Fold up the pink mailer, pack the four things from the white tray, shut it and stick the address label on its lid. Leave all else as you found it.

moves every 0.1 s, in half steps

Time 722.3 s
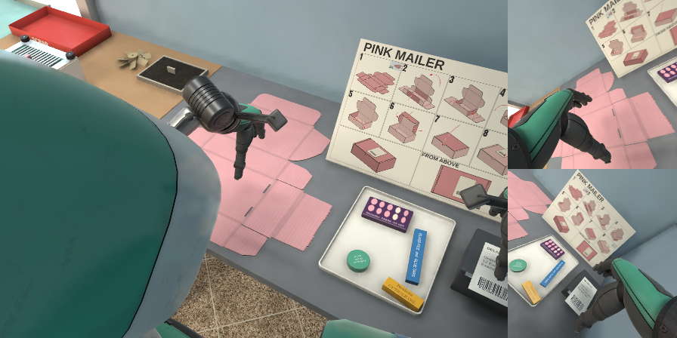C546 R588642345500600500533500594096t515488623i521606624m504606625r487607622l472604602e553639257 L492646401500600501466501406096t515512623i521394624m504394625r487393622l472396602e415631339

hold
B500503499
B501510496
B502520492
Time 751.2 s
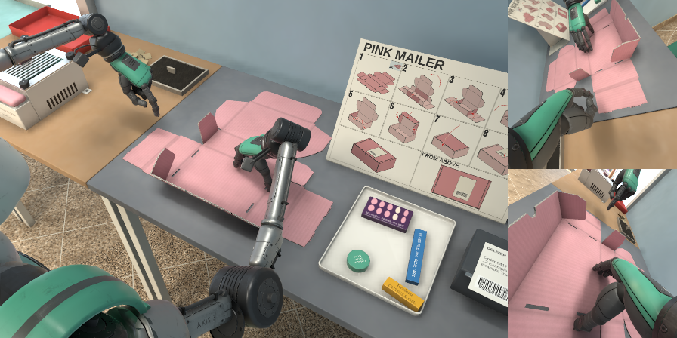C546 R491692430499600504432497573096t516489623i521606624m504606625r487607622l472604602e490662335 L411674480475597507406474523000t532422594i529390621m505460564r490463558l478462554e346618424

L440562535505508525500e516508501
L469562523502504513500
L490556510501502506500
L499542506
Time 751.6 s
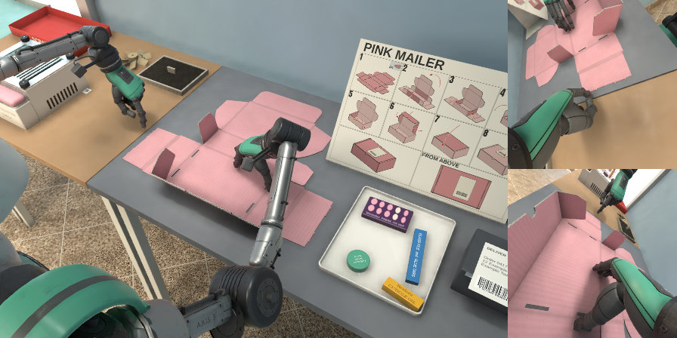C546 R491692430499600503432497573096t516489623i521606624m504606625r487607622l472604602e490662335 L402684484465593510411463526000t532422594i529390621m505460564r490463558l478462554e349621424

L501532504
L501526504
L503518505
hold
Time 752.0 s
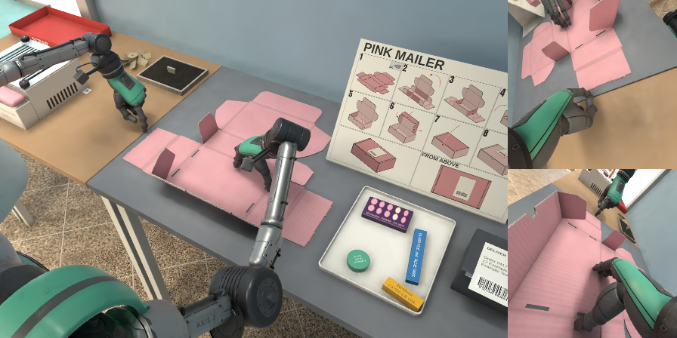C546 R491692430499600503432497573096t516489623i521606624m504607625r487607622l472604602e490662335 L402689484465593511411463526000t532422594i529391621m505460564r490463558l478462554e349623424

Rm500500502 Li499499500
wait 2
Li499498500
Li499497499
Li499496499
hold
Li499495499
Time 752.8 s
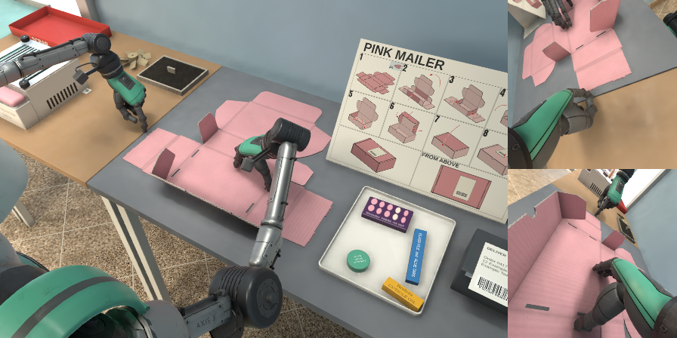C546 R491692430499600504432497573096t515489623i521606624m504607625r487607622l472604602e490662335 L402689484466593510410465527000t532422594i529392622m505460564r490463558l478462554e349623424

hold
Li499495498
hold
L512514500i499493497
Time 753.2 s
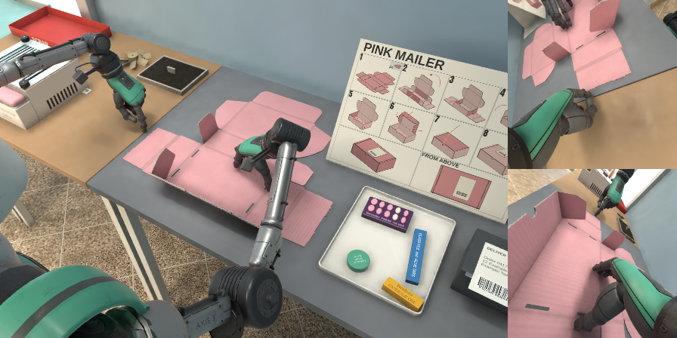C546 R491692430499600504432497573096t515489623i521606624m504607625r487607622l472604602e490662335 L402689484466593510410465527000t532422594i529392622m505460564r490463558l478462554e349623424

L524510492i499495498
L531510490i500494497
Rm500500501 L526510491i501495497
L515516495497500493500i501494497
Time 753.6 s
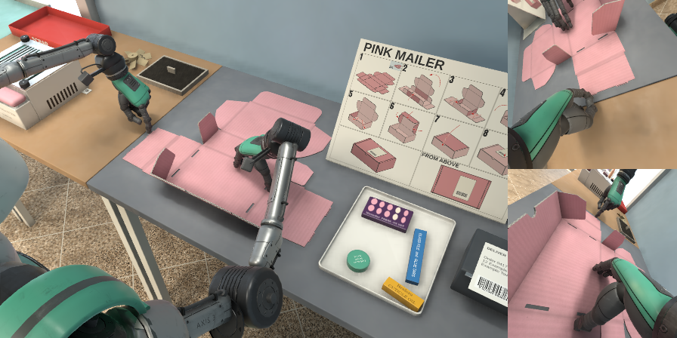C546 R491692430499600504432497573096t516489623i521606624m504606625r487607622l472604602e490662335 L406689482465593511411464526000t532422594i527395623m505460564r490463558l478462554e350623424

L506524499492500478500i502492497
L500528502490500467500
L497532504488502465500i503488496
L497532504488502465500i504487496e479528494
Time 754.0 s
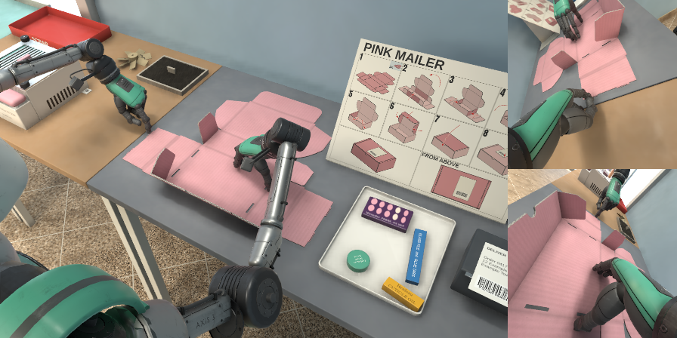C546 R491692430499600504432497573096t516489623i521606624m504606625r487607622l472604602e490662335 L406692482486599505405485528000t532422594i526398623m505460564r490463558l478462554e345627423

L500534502488500465500i504486495
L502532502490500467500i504485495
L504530501492502470500i504485494
L508524500491502472500i504484494
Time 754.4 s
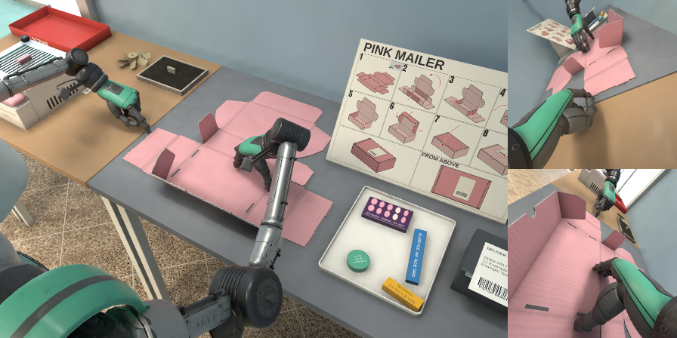C546 R491692430499600504432497573096t516489623i521606624m504606625r487607622l472604602e490662335 L405696483511599497405512528000t532422594i528395623m505460564r490463558l478462554e342634422

Rm500501502 L513516496492502476500i505483493
L515504495494502480500i505482492
L517494495495502485500
L522484492496502489500
